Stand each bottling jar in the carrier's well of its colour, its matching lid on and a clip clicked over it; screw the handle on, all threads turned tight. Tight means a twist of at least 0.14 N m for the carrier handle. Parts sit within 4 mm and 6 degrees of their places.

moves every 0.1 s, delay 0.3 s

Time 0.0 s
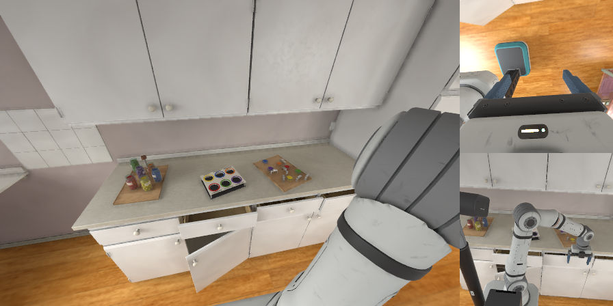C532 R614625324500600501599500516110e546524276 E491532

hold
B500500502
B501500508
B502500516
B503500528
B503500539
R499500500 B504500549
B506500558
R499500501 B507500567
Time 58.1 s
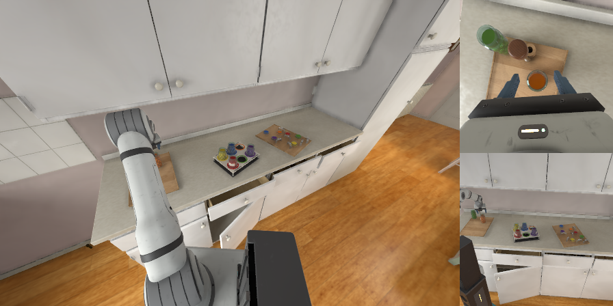C541 R380655429471591530573500569073e434558338 E413541

R501530499
R501525500
R500516500
R500507500
hold
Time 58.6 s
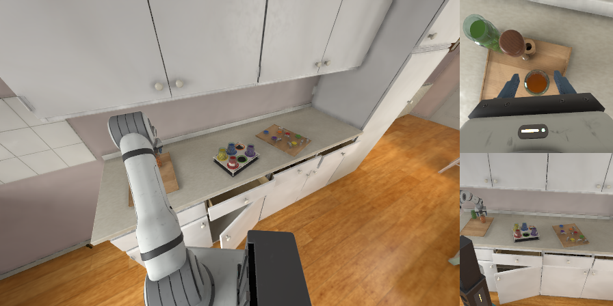C541 R380666429471591530573500569073e432563341 E413541

hold
R500499500500500500475
hold
hold
hold
hold
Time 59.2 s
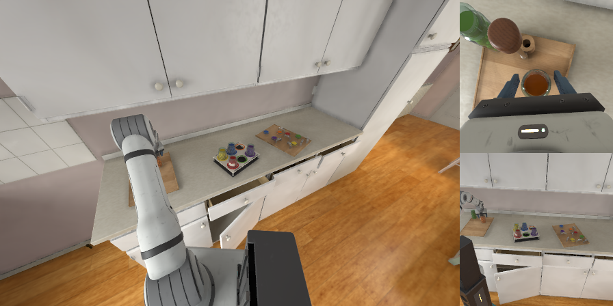C541 R380669429471591530573500569062e432564342 E413541

hold
hold
R500500500500500500490
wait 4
R500492500
R502483500
R511473502500504500500
R522467503500508500500
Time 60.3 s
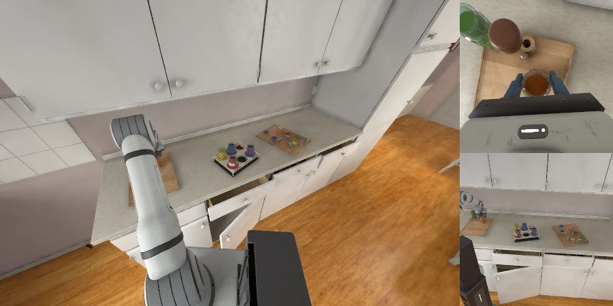C541 R380667429471591530573500569055e432564341 E413541

R535469506500510500500
R545475507500511500500
R551480508500511500500
R552483508500510500500
R552485508500510500500
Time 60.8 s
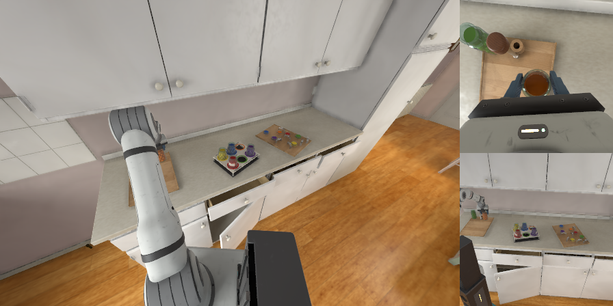C541 R397653432476591535583500556055e440554337 E413541

R552486509500510500500
R552487509500510499500
R552487509501510499500
R552487510501510500500
R552488511500510500500
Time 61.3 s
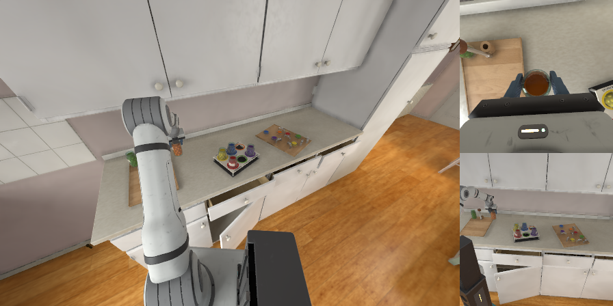C541 R423646436482591538591500541055e453548335 E413541

R552488512500510500500
R552487512500510500500
R551487513500510500500
R551488514500510500500
R551488515500510499500
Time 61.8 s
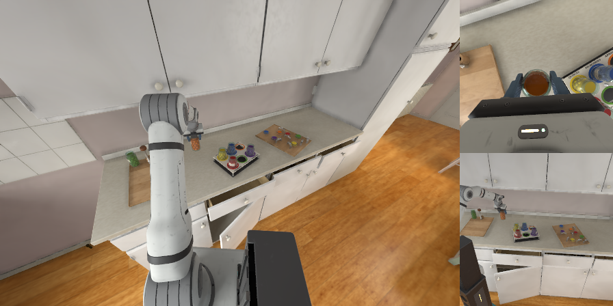C541 R454639443490591541598501522055e464546335 E413541

R551488516500510499500
R550490518500510500500
R550493520500510500500
R550497520500510500500
R549500521501510500500
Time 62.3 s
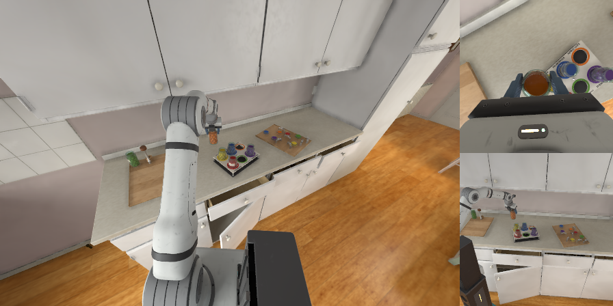C541 R482634453498591542600501503055e475550339 E413541

R548503523501510499500
R547506524500510499500
R543509522500510500500
R537510520501508500500
R526508515501506499500
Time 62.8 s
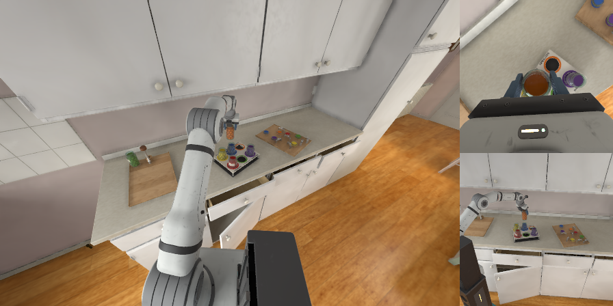C541 R508636465506591541599500484055e485565349 E413541

R515505509500504499500
R506501504
hold
hold
hold
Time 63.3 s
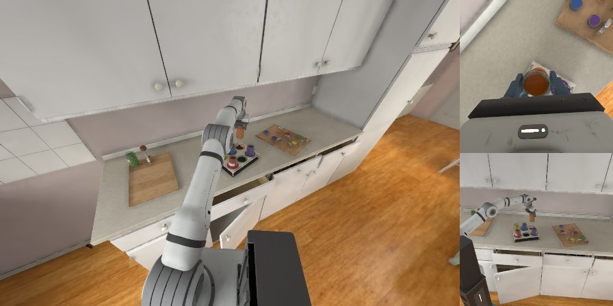C541 R518639471510591541597500476055e491581356 E413541

hold
hold
hold
R499498499
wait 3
R500507500
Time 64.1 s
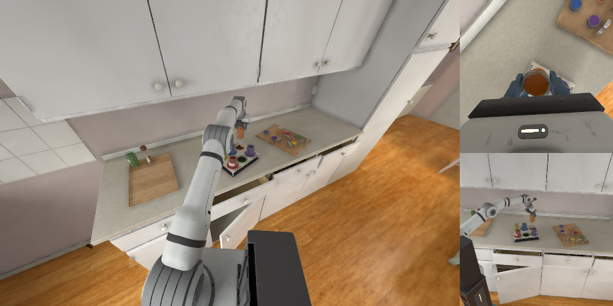C541 R518639471510591541597500477055e491580356 E413541

R500517500
R501532500
R501542500
R500541499
R499532499
R499526499
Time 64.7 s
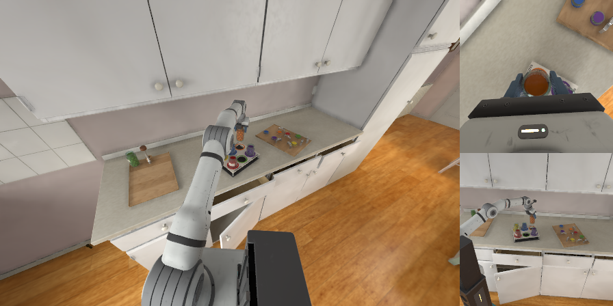C541 R518650471510591541597500476055e491584358 E413541

R500523500
R500520500
R500514499
R500506499
hold
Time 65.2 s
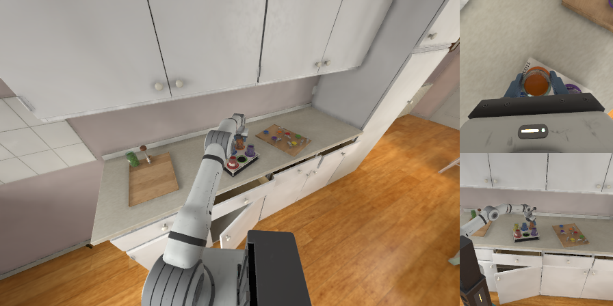C541 R518667471510591541597500476055e492590360 E413541

hold
hold
R499500500501500500515
hold
R500500499
hold
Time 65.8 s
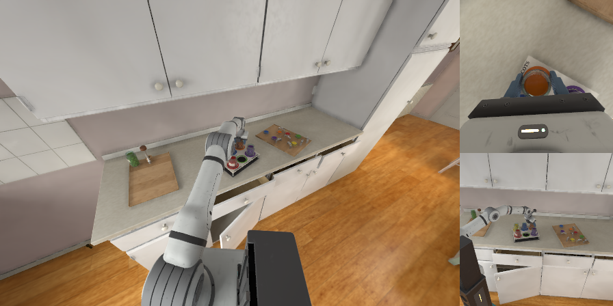C541 R518669471510591541597500476055e492590360 E413541

hold
hold
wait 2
R500491500
R500481500
R499466500
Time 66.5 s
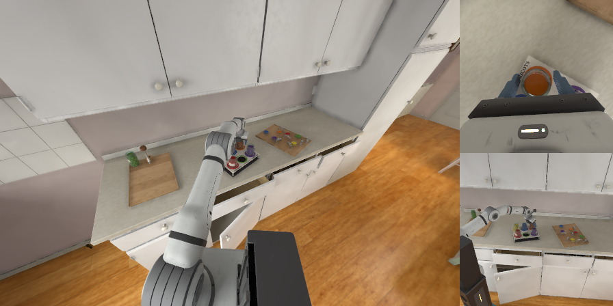C541 R518669471510590541597500476070e492590360 E413541

R497457499500498500500
R486458495499494500500
R473466490499491500503
R460476484500489500500
R453485480500488501500
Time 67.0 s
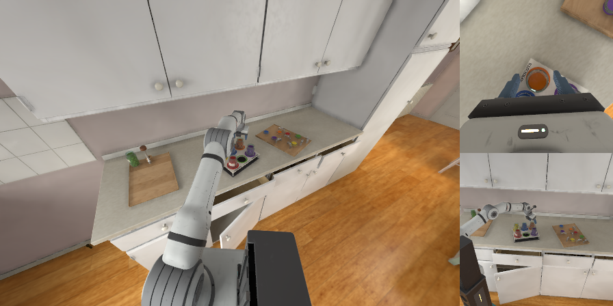C541 R516652470508591541598500480070e490581357 E413541

R449492479500488501500
R448496479500489500500
R447498479499490500500
R447499478499490500500
R448500478500490500500
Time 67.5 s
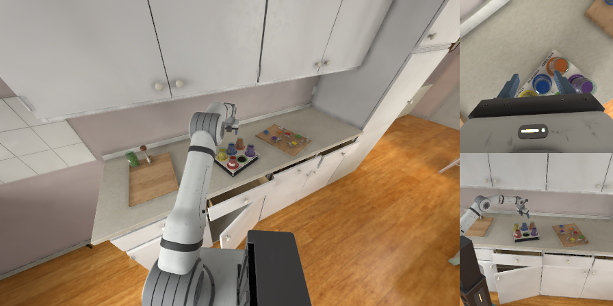C541 R491644460499590543600500502073e480561347 E413541

R449500479500490500500
R448500478500490501500
R448500478499490501500
R449500478499490500500
R449500478500490500500
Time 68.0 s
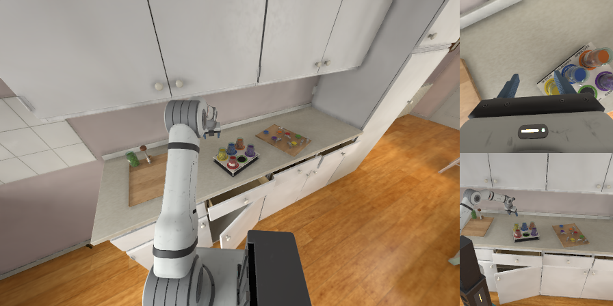C541 R465644449493591542598499518073e469550340 E413541

R448500478500490500500
R448500477500490501500
R449500477500490501500
R449500477499490500500
R448500477500490500500
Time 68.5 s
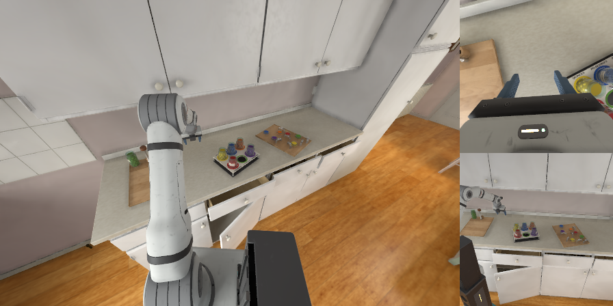C541 R437644437485591539593500536073e458545333 E413541

R448500477500490500500
R449500477500490500500
R449500477500490501500
R449501478499490501500
R448501479499489500500
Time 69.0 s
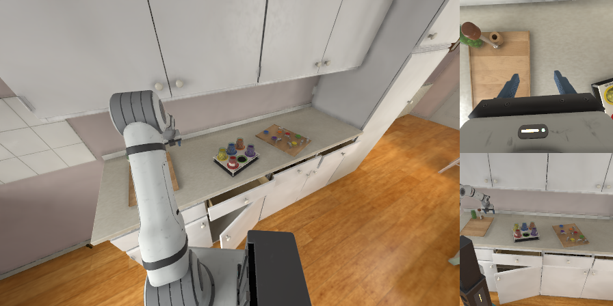C541 R409644424478591536585499553073e447543327 E413541

R447501481500488500500
R447502482500488500500
R447503485500488501500
R446504490500487501500
R445506497500485500500
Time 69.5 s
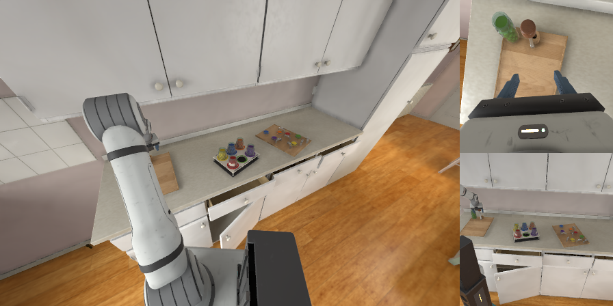C541 R377645411471591530570500571073e435545325 E413541

R446509505500484500500
R452512518500483501500
R461513531500483501500
R474513539500485501500
R486512540500488501500
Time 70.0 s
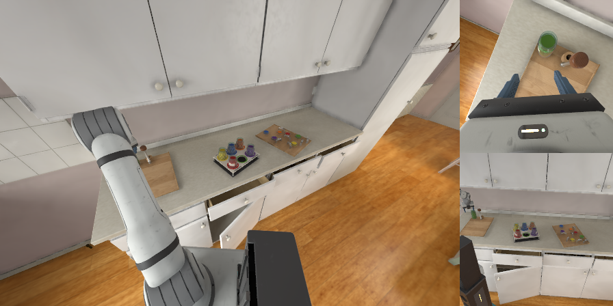C541 R349649412463591520548500588073e422559332 E413541

R496509531500493500500
R500505520500496500500
R500501509
hold
hold
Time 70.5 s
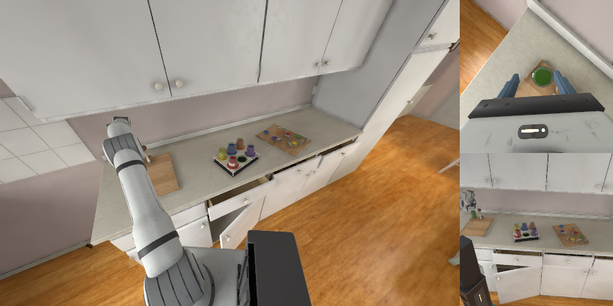C541 R341655428460591512530500595073e416587345 E413541

hold
hold
R499501501500502500491
R498503502500504500500
R498510502500506500500
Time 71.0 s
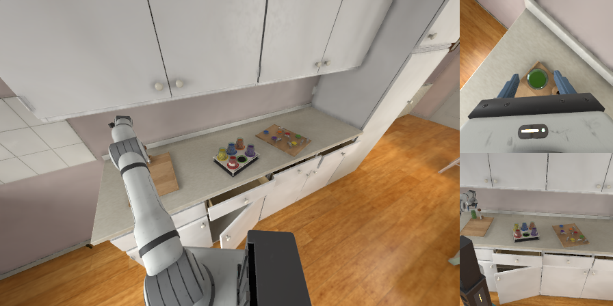C541 R341655429460591512529500596073e416588346 E413541

R499518501500506500500
R499524500
R499526500
R500522500
R500514500
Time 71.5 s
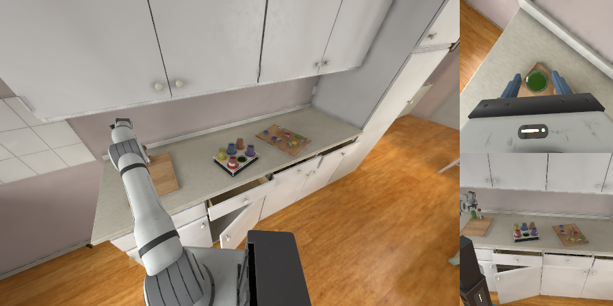C541 R340661430461591515537500593064e415590346 E413541

R501506500
hold
hold
R500499500500501500483
hold
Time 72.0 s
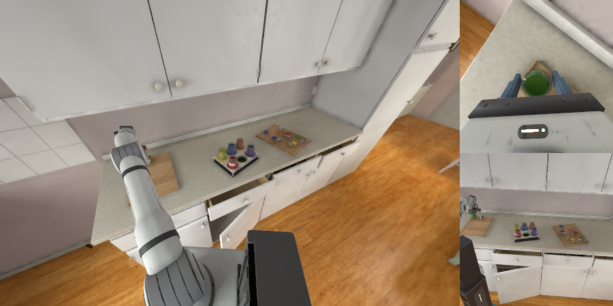C541 R340669430461591515537500593064e414593347 E413541

hold
R500500500
hold
hold
hold
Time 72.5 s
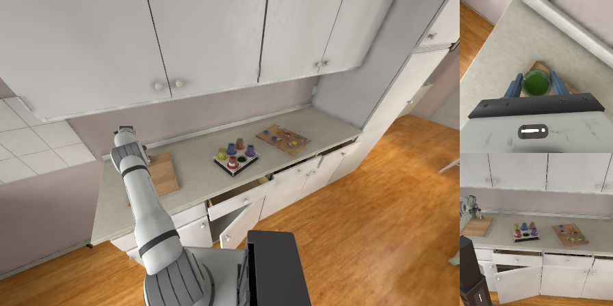C541 R340669430461591516538500592056e414593347 E413541

hold
R500492500
R500483498
R499473490501503500500
R499468478501507500500
R498470467500509500500
R501475462500510500500
R511480466500511500500
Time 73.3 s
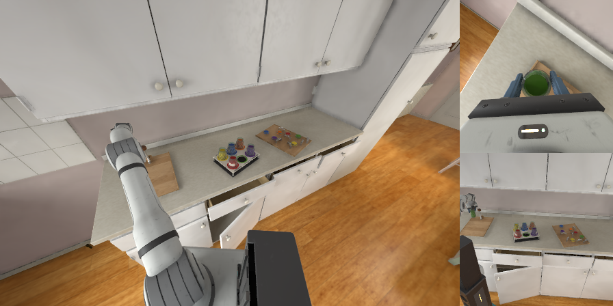C541 R339660425462591518543500590056e415582342 E413541

R525481474500511500500
R539483484499512500500
R549484491499513500500
R553486497500513500500
R554487500500512500500
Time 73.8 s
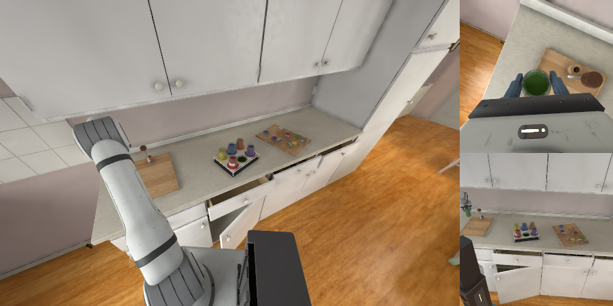C541 R352648410467591526563500578056e421557329 E413541

R554488503499511499500
R554489505500511499500
R554490506500511500500
R554490506500511500500
R554490507500511500500
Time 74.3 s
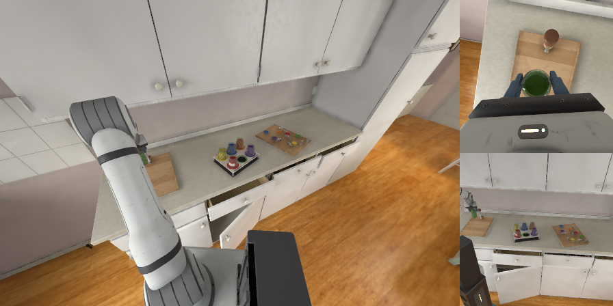C541 R381642410474591533578500562056e436543322 E413541

R553490507500511499500
R553491508500511499500
R553491508500510500500
R554491509500510500500
R554492509500511500500
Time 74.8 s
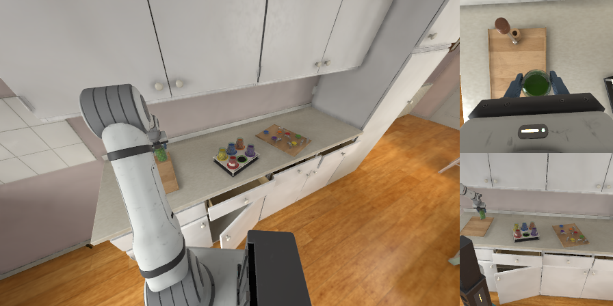C541 R410637415481591538589500545056e449536319 E413541

R553492509500511500500
R553493508500510499500
R554494509500510499500
R554494509500511500500
R554495510500511500500
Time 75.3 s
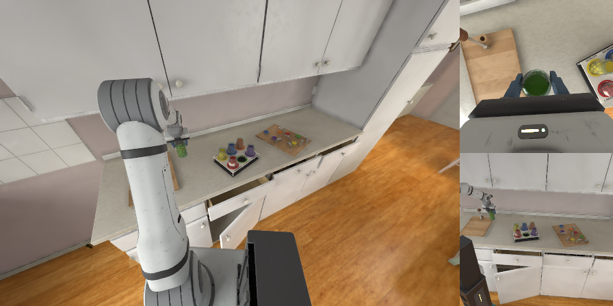C541 R439634419489591541596500527056e459533317 E413541

R553495510500510500500
R553497510500510500500
R553498510500511499500
R553499511500511499500
R553500512500511500500
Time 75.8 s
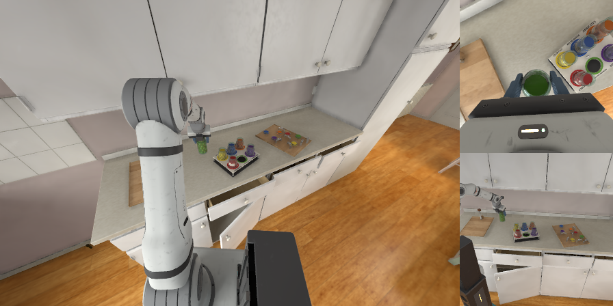C541 R466632425495591542600501509056e469534319 E413541

R553502512500511500500
R553504511500510500500
R552505512500510499500
R551507513500511499500
R547509513500510500500
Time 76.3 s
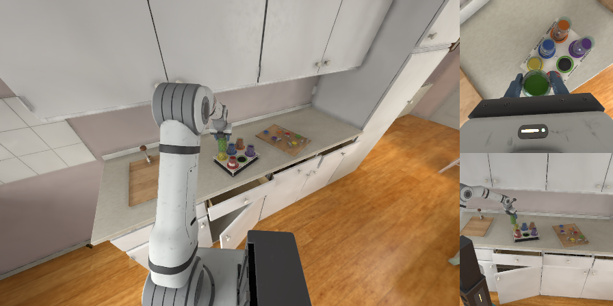C541 R498633432505591542599501487056e479538324 E413541

R541510512501509500500
R529508509501506499500
R516505505500504499500
R506502502500502500500
hold
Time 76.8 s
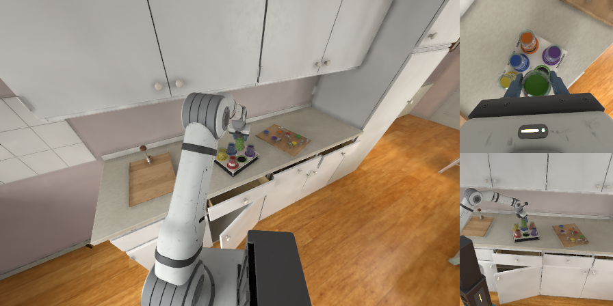C541 R518638438511591541596500473056e488546332 E413541

hold
hold
R500507500
R500517499
R500532499
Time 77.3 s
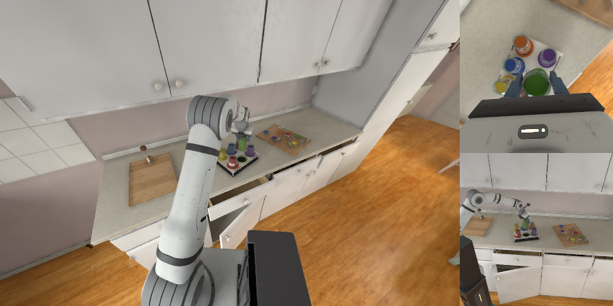C541 R520639438512591541596500471056e489547333 E413541

R500541500
R500540499
R500533500
R500526499
R499524499
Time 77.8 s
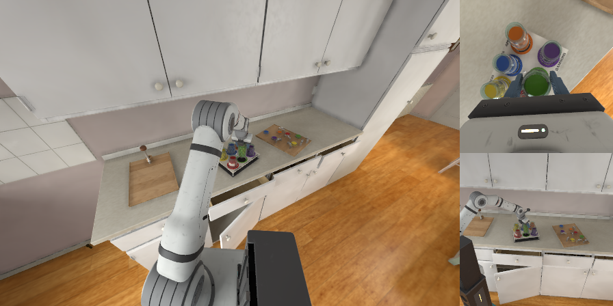C541 R521658438512591540596500471056e491554339 E413541

R499519499
R500514499
R500506500
R500501500
hold
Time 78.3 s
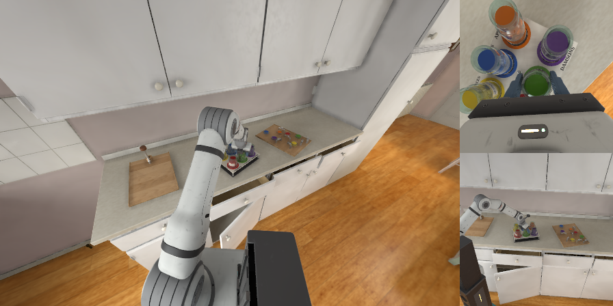C541 R521669438512591540596500471056e492559343 E413541

hold
R500500500500500500514
hold
hold
hold
hold
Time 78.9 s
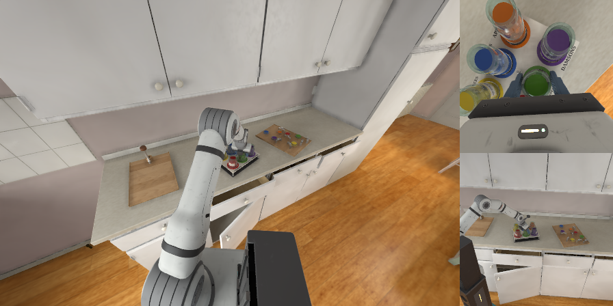C541 R521669438512591540596500471062e493560344 E413541

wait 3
R500491499
R500481499
R500467500
R499457499
R497457490
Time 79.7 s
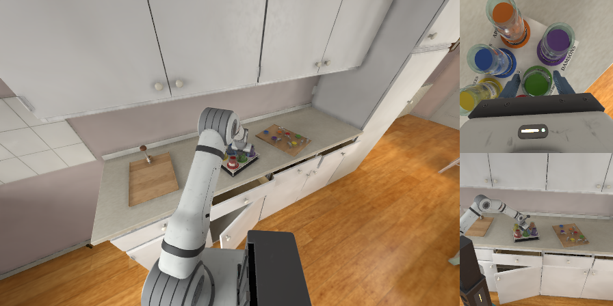C541 R521667438512591541596500471070e492558342 E413541

R494464482
R495475483
R496486488
R498494494
hold
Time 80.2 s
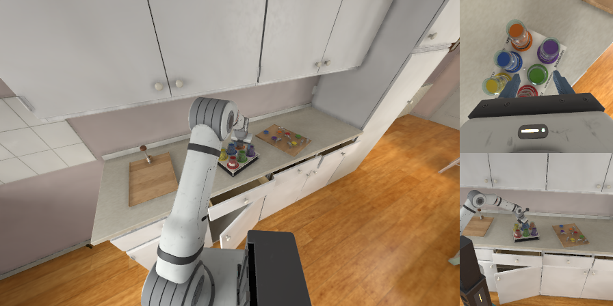C541 R519646433512591541596500471070e489546332 E413541

hold
hold
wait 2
B497500504
B492500512
B486500524
